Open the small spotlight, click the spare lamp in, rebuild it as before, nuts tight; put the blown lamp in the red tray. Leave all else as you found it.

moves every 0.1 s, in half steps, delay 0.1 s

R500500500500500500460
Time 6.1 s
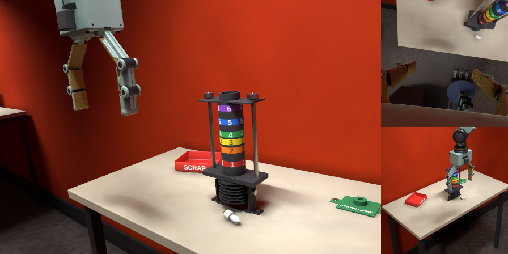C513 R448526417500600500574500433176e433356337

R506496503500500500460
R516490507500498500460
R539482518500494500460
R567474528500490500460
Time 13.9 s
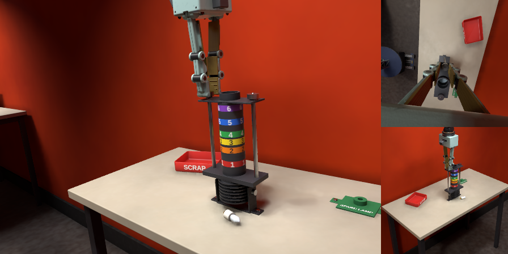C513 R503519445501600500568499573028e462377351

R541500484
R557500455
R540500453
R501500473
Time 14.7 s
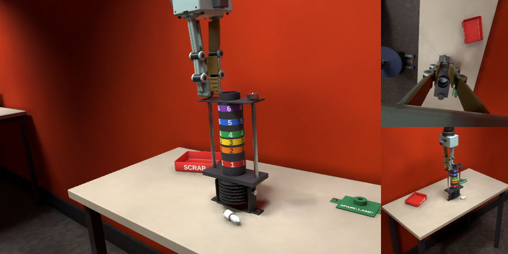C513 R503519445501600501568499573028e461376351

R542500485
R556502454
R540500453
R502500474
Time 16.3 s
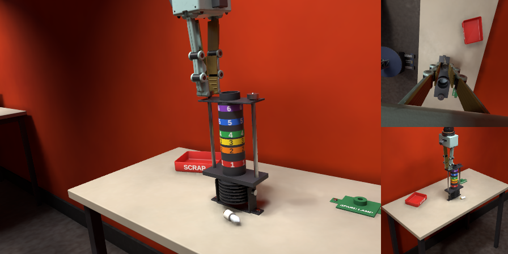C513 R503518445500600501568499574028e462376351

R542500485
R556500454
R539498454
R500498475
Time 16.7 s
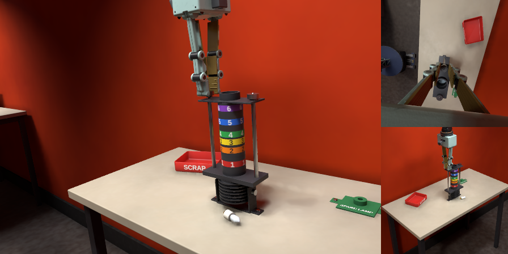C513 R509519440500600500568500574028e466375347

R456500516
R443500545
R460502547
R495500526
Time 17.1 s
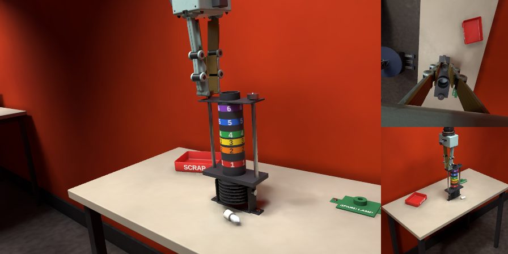C513 R503518445500600501568499574028e461376351

R521500493
R522500471501500501473
R518500476
hold
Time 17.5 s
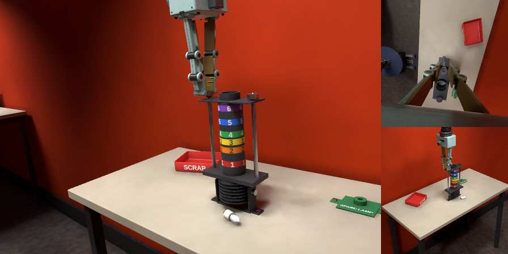C513 R506518443500600500568500574025e464375349

hold
hold
R500496500
R500494500
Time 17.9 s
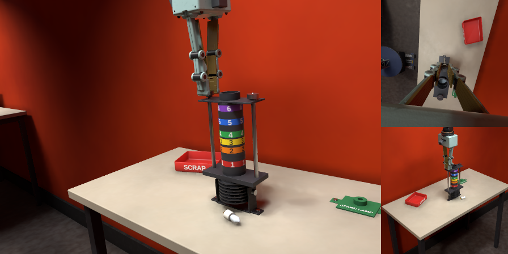C513 R506518443500600501568500574023e464375349

R500494500
hold
hold
R500486500
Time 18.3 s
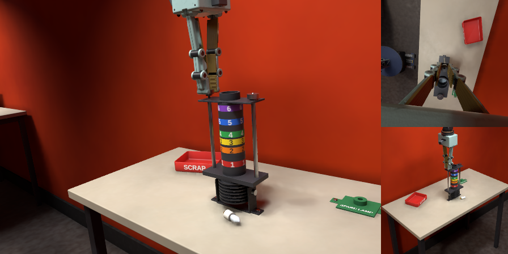C513 R506517443500600500568500574023e463375349

R501474501
R506468514500504500500
R512476528499506501500
R513490538499506501500
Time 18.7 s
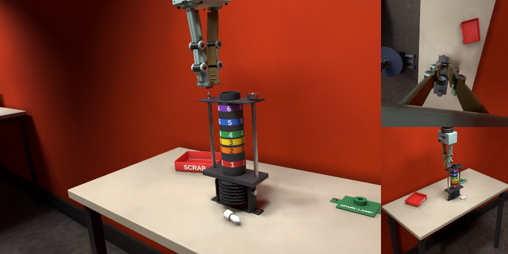C513 R507512445500600500569500572023e464375349

R515500542500506500500
R518516553501510499500
R520532563501514499500
R521566570501520499500
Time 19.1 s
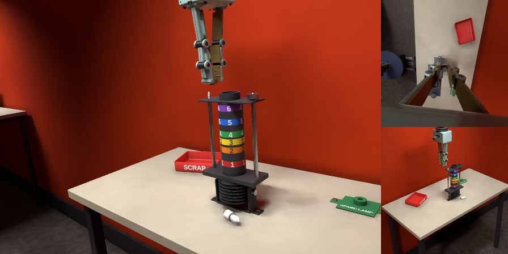C513 R511514456500600499574501567023e466386357

R520592566501526499500
R514620546504530499500
R507636521504532499500
R503640506506532497500
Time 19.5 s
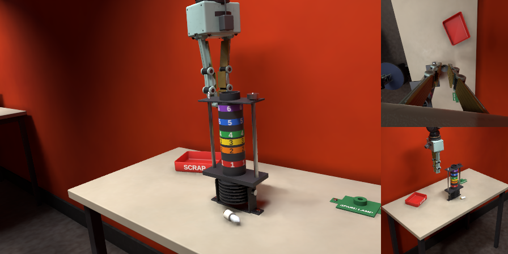C513 R513537466499600498586502551023e471405368

R501640501504532499500
R500642500504532499500
R500642497504530499500
R500628497501524499500
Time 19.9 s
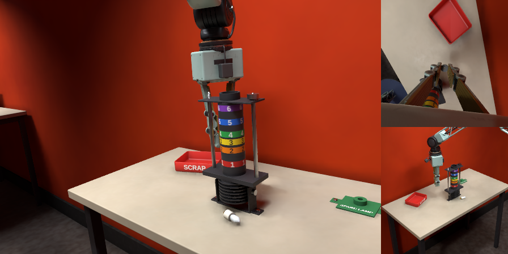C513 R514566466499600499595501530023e474419375

R500610497501518499500
R500582500501512499500
R500558500
R499536499
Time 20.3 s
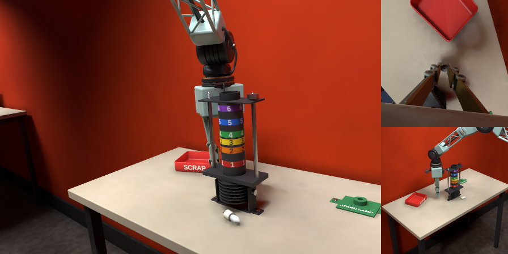C513 R514584466500600499598500521023e475430379

R500526500503500500513
hold
R501504499
hold
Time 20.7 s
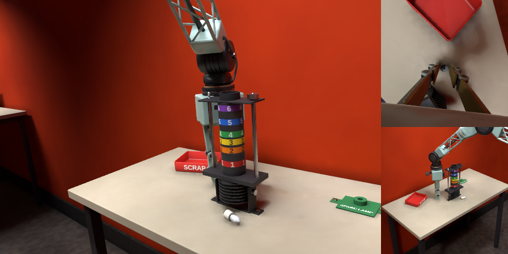C513 R514587466500600500598500521036e476432379

hold
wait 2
R500484500
R500462500
R501424499
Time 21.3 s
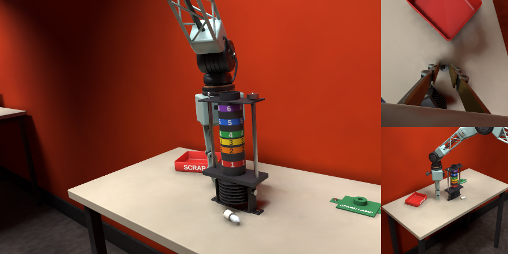C513 R514585466500600500598500521036e476429378

R506396497
R515374490
R527366484
R542368474
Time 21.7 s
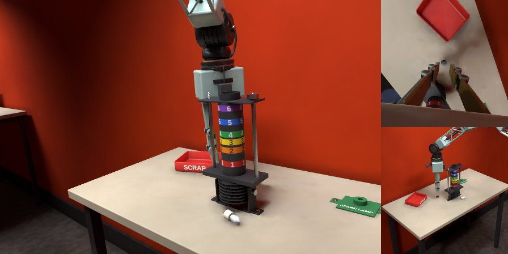C513 R516564464500600501598499521036e475413372

R556372465497502500500
R567380459496510501500
R570384453496522501500
R567388442499534501500
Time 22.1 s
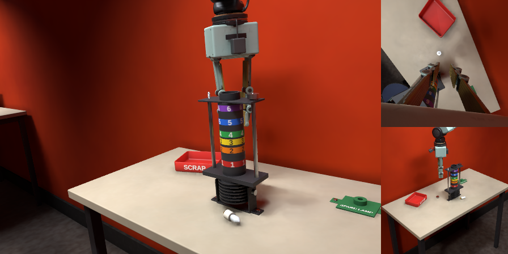C513 R527538457500600501599500517036e479399361

R554392427499544501500
R528404408497548500500
R501426395497548500500
R477450394497542500500
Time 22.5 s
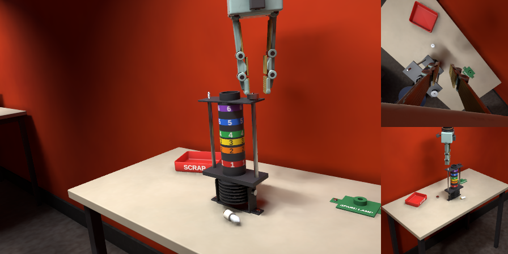C513 R536517441500600502599500486036e480381346

R467472402496534501500
R468490430496522501500
R474500455494514500500
R485518478493508502500
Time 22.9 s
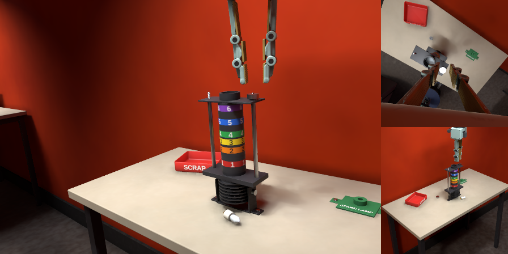C513 R530511423501600503594500465036e474368334

R493538493494506503500
R500544500
R500534500499500501464
R499516501
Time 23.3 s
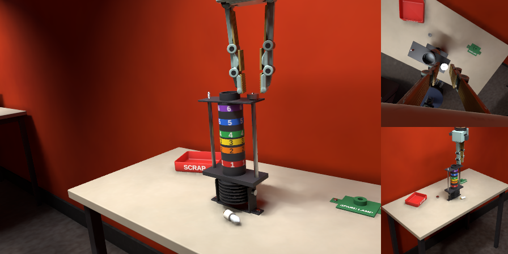C513 R529518422500600500592500461036e476371337

hold
hold
R500500500
hold
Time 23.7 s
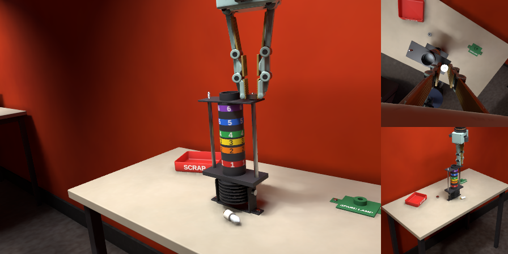C513 R529520422500600500592500462023e476371338

hold
hold
R500500500500466500500
R500500500500432500500
R500500500500414500500
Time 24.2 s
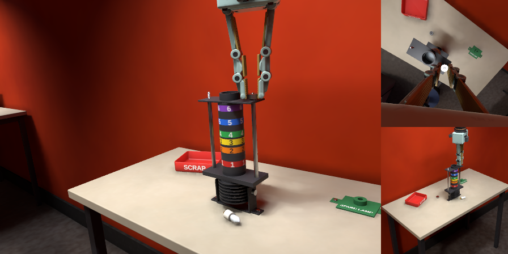C513 R529520422500600500599500484023e476371338

R500500500500414500500
R500500500500416500500
R499500499500416500500
R499500499500414500500
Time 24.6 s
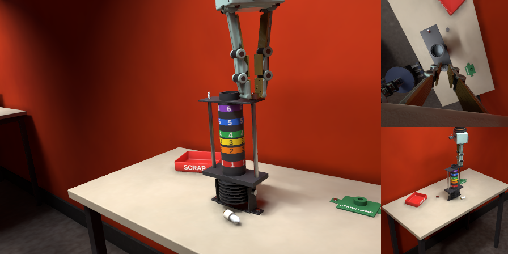C513 R529520422500600500590500544023e476371338

R499500499500422500510
R499500499500452500504
R504500499
R522500491500498500500
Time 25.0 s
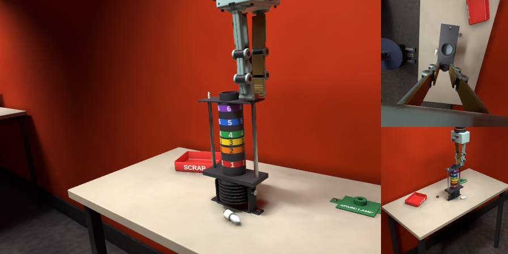C513 R529519422500600500568500574027e476371338

R534500482
R518500476
R491500486
R456500516
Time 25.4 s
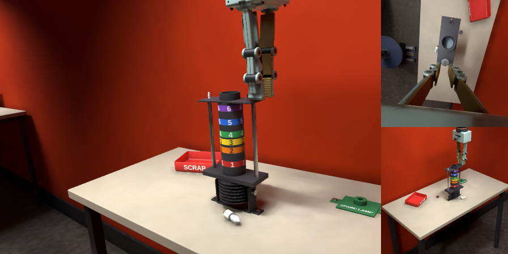C513 R532520418500600500568500574028e478370335

R440500545
R458500546
R498500523
R542500482
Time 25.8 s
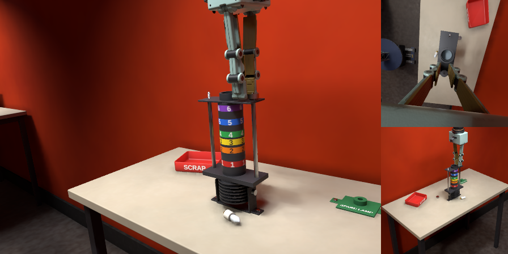C513 R526519426501600499568500574028e474372340

R556500454
R540500453
R501500476
R456500516
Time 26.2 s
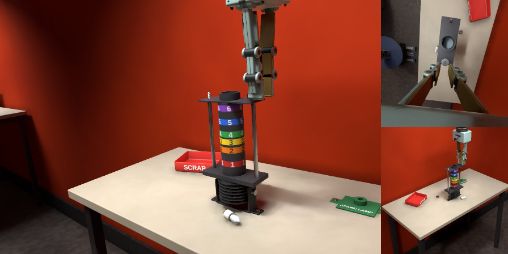C513 R532519418499600500568500573028e478370335

R441500546
R457500547
R496500524
R544500484
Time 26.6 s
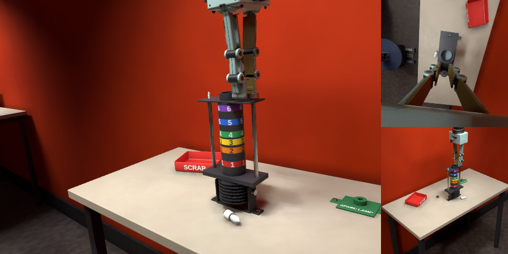C513 R526519426501600499568500573028e474372340

R557500452
R540500453
R501500476
R456500516
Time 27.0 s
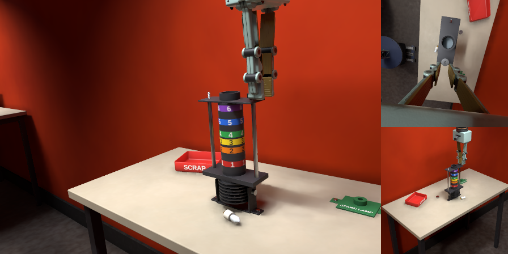C513 R532519418500600500568500573028e478370335

R440500545
R457500547
R496500524
R541500484
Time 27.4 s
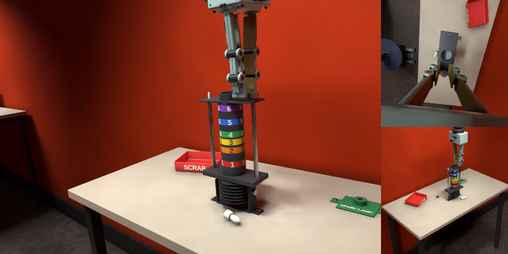C513 R525519426501600499568500573028e474372340

R559500454
R540500453
R501500476
R456500516
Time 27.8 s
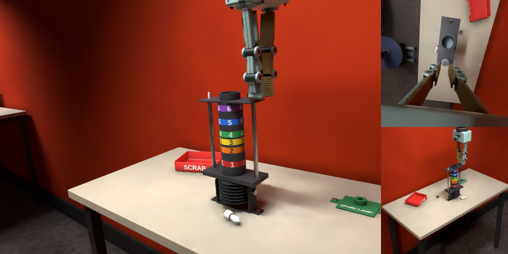C513 R532519418499600500568500573028e478370335

R441500544
R456500546
R496500524
R541500484
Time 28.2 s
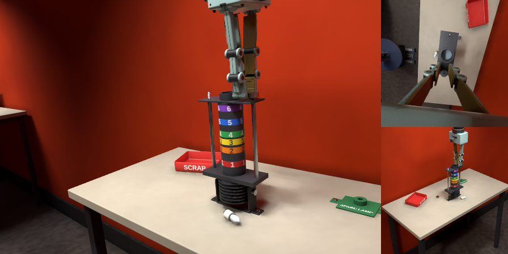C513 R525519425501600499568500573028e474372340

R559502454
R542500454
R501500476
R456500516
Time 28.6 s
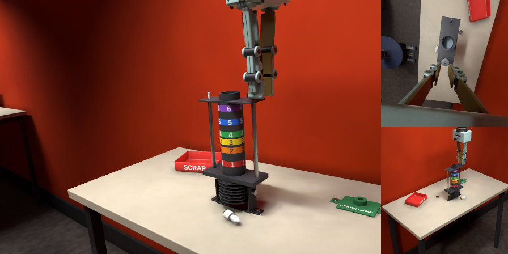C513 R532519418499600500568500573028e478370335

R441500544
R457500547
R496500524
R541500484
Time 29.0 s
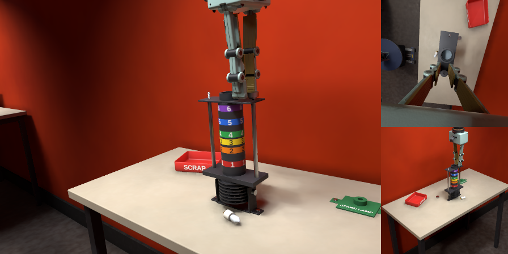C513 R526519426501600499568500573028e474372340

R557500452
R540500453
R501500476
R456500516
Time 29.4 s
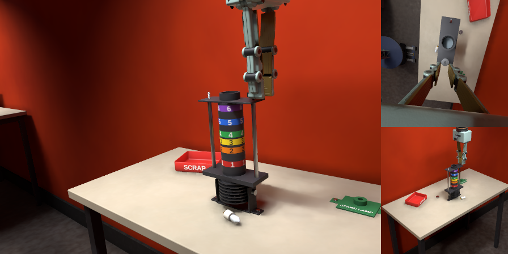C513 R532519418499600500568500573028e478370335

R441500546
R457500547
R496500524
R545500482
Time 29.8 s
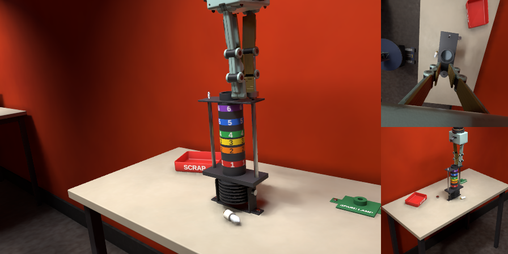C513 R525519426501600499568500573027e474372340

R559500454
R539498454
R498498476
R455498518
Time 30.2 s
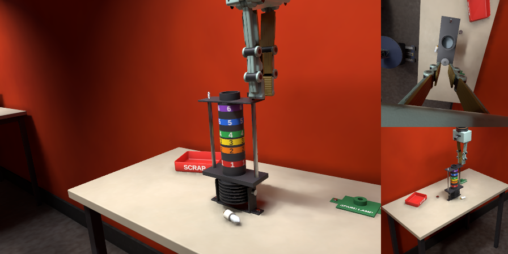C513 R532519418499600500568500573028e478370335

R443498545
R460500545
R498500523
R544500484
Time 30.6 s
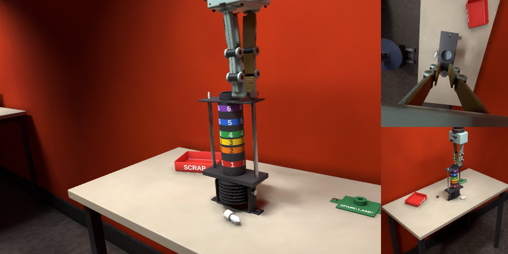C513 R526519425501600499568500573027e474372340

R557502455
R539500454
R498500476
R455498518
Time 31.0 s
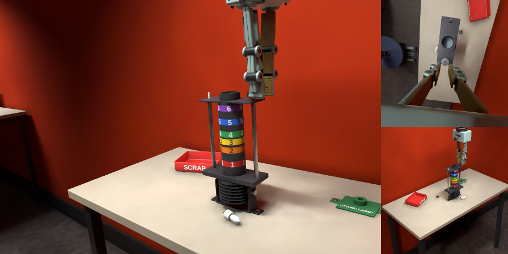C513 R532519418499600500568500573028e478370335

R441498544
R460500545
R496500524
R521500493
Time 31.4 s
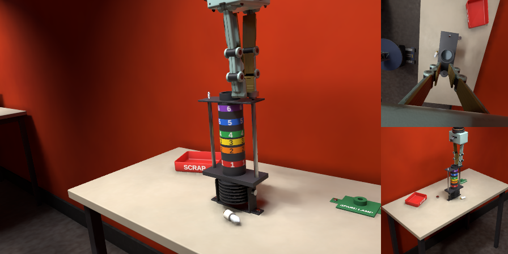C513 R526519426501600499568500573027e474372340

R524500473501500501473
R518500476
hold
hold
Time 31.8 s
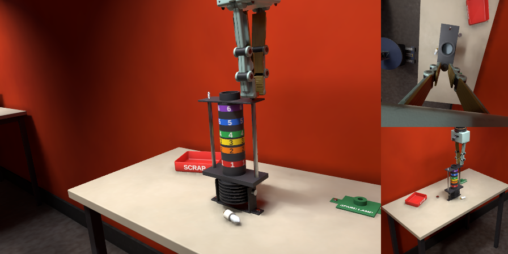C513 R529519422500600501568500573025e476371337

hold
hold
hold
R499496501
R499494501
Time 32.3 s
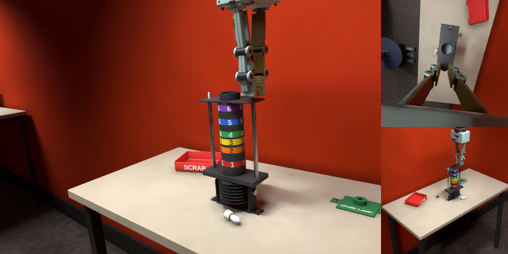C513 R529519422500600500568500573025e476371337

R497494500
hold
hold
R499484501
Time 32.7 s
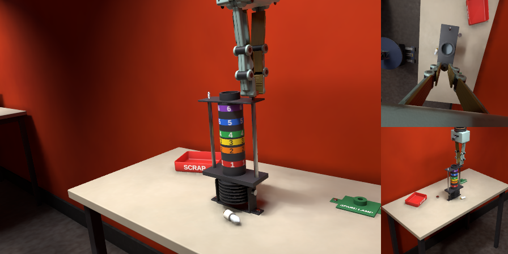C513 R529518422500600500568500573025e476370337

R499470501
R499458501
R503462500
R518478495
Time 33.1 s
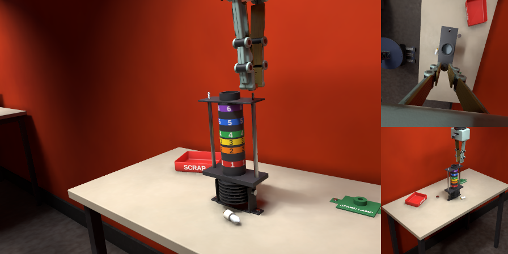C513 R529512422500600500568499573025e474368335

R538502489
R566534486
R586558486
R586586491
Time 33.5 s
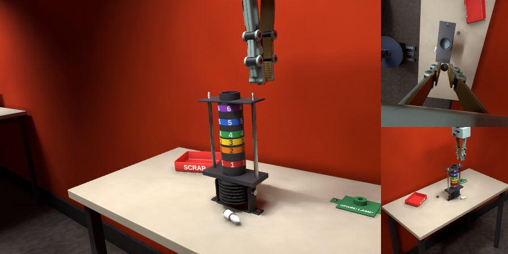C513 R538514420500600500568500574025e482373336

R571606496
R547622501
R528630502
R511634503
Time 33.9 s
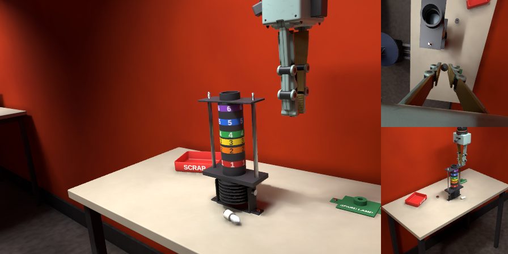C513 R551536419498600499568502573025e494388343

R503636503
R499634501
R499630501
R497618500
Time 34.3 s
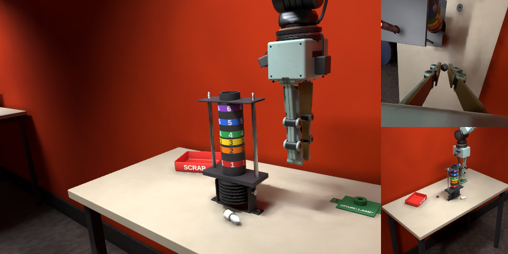C513 R553564419499600499568501573025e500404351

R497600500
R497574500
R499552501
R499532501
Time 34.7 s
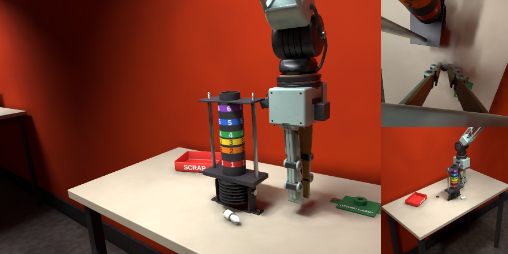C513 R552583419500600500568501573025e503414355

R499522501500500500511
R499512499500500500500
hold
hold
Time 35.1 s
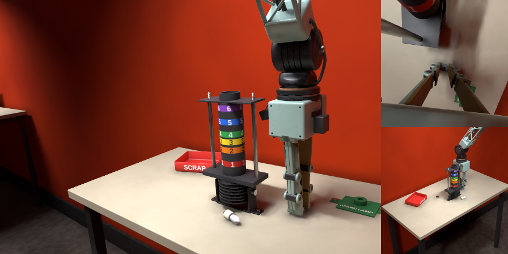C513 R552587419500600500568500573036e504416356

hold
hold
R500484500
R500462500500500500526
R500426500
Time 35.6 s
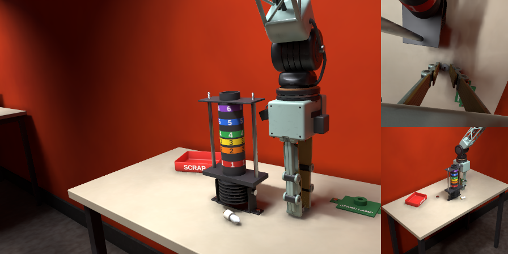C513 R552585419500600500568500573036e503413355

R500398500
R501374501
R500362500
R500358500
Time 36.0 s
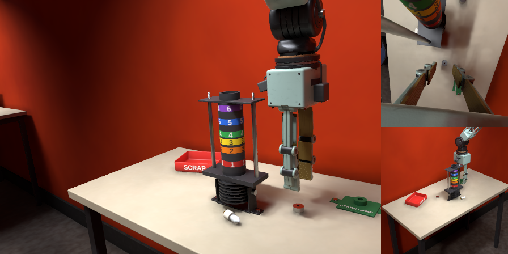C513 R552563419501600501568499573062e498398348

R499356501
R499356501
R493360504
R473372510
